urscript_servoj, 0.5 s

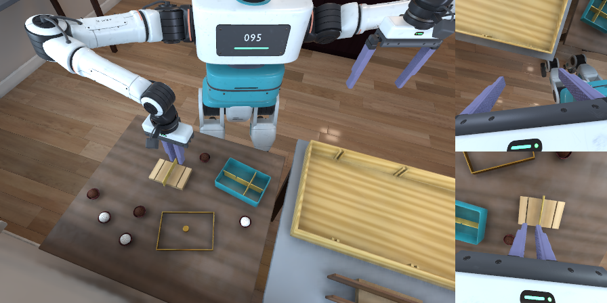R joints 111 58 -115 125 -85 77 87, 367 -236 81, 1 1 -100, -38 -92 -1, 20. L joints 148 74 -106 121 -54 115 -126, 280 329 309, 0 0 -100, 0 -100 0, 128. Torso joints 319. Base. Camera 774 -105 735, -55 4 -84, 4 100 2
servoj([1.9433, 1.0140, -2.0121, 2.1881, -1.4811, 1.3475, 1.5136]) # right
rq_move(216) # right
servoj([2.5884, 1.2953, -1.8459, 2.1196, -0.9349, 2.0125, -2.2062]) # left
rq_move(0) # left
set_torso([0.319])
set_base([0.000, 0.000, 0.0000])

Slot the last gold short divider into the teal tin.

servoj([1.9096, 1.0811, -2.0434, 2.1930, -1.5371, 1.3399, 1.4476]) # right
servoj([2.5887, 1.2942, -1.8458, 2.1204, -0.9352, 2.0128, -2.2052]) # left
set_base([0.000, 0.000, 0.0001])
